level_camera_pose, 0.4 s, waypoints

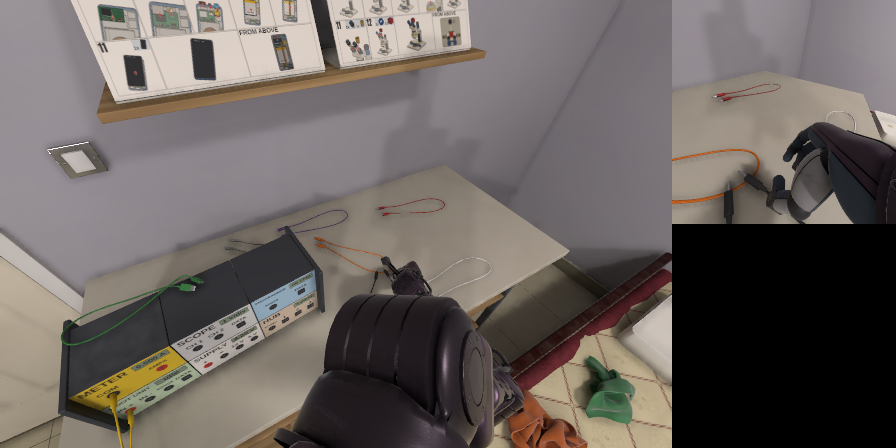R 192 709 500, -31 84 45, 82 0 57, 11, tips 14 23 91, 15 56 92, 5 37 63, -8 34 56, -18 33 50. Base. Head -65 44. Camera 1561, 0 70 71, 100 0 0
R548677375469584545582500557011t500500500i500500500m500500500r500500500l500500500 B500500500 E500500

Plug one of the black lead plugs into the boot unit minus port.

R548682375470584546584500555011r499500500
